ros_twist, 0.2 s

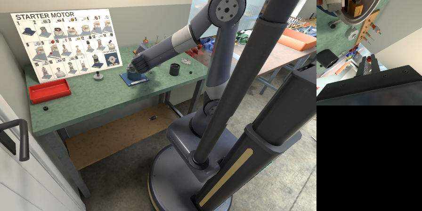R 456 105 985, 74 -65 -19, 65 59 49, 13. Base. Camera -227 519 1353, 59 -43 -69, -51 -85 9

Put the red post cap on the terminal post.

twist: {linear: {x: -0.158, y: 0.206, z: -0.012}, angular: {x: -1.05, y: 0.02, z: 1.49}}
gripper: {position: 0.008}
cmd_vel: {linear: {x: 0.000, y: 0.000}, angular: {z: 0.00}}
